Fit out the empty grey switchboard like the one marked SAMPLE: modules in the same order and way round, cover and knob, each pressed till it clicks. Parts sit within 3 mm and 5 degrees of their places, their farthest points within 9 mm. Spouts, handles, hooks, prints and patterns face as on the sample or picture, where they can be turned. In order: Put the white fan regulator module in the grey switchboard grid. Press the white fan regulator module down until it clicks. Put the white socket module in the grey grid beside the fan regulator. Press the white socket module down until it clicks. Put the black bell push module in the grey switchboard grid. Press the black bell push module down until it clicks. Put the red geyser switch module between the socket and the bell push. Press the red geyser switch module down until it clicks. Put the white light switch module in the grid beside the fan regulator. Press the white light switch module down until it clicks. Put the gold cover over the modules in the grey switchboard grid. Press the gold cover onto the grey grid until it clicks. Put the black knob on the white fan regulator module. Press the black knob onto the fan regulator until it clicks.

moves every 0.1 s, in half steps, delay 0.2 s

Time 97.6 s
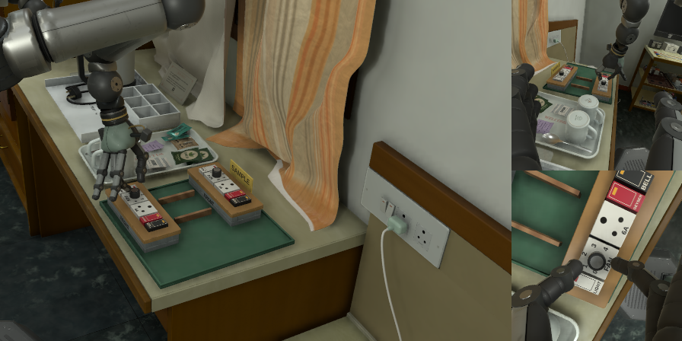C532 R444714570530594483451500413031t500475644i523597634m500524646r477601631e468601548 L391667660564508423424490436126t500576645i523426647m500426647r477426647e278654672

R499498497i500502498r500504496
Rr500504496
hold
hold
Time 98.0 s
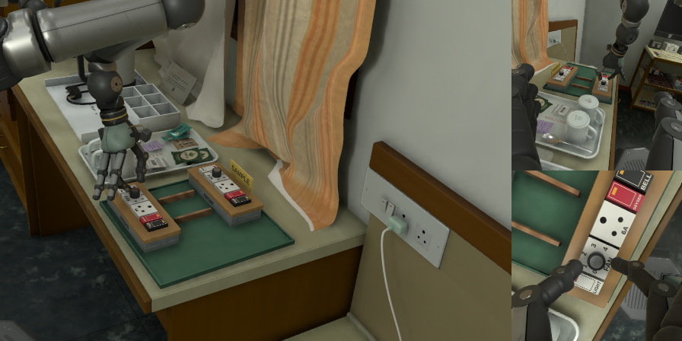C532 R444714570530594483451500413031t500475644i523603629m500524646r477600632e468601548 L391667659564508423424490436126t500576645i523426647m500426647r477426647e278654672

R501502498t500502500m500497500r500503497
Rt500506500m500495500
Rt500509500
Rt500504501m500495500
Rt500504500m500495500
